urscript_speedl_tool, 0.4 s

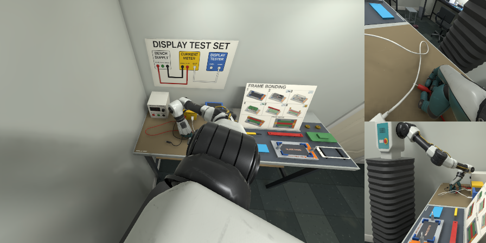R 48 704 469, 21 96 19, 36 10 -93, 4, tips 18 33 106, 18 61 106, 7 43 74, -10 40 66, -22 39 59. Base. Head -62 51. Camera 700, 0 77 63, 100 0 0

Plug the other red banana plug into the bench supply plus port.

speedl(in_tool([-0.001, 0.000, 0.001, 0.00, 0.00, 0.00]), a=5)
rq_move(254)
set_thumb([-0.003, 0.013, 0.000])
set_index([0.002, -0.009, 0.003])
set_middle([0.000, 0.000, 0.000])
set_ring([0.000, 0.000, 0.000])
set_little([0.000, 0.000, 0.000])
set_base([0.000, 0.000, 0.000])
set_head([0.00, 0.00])
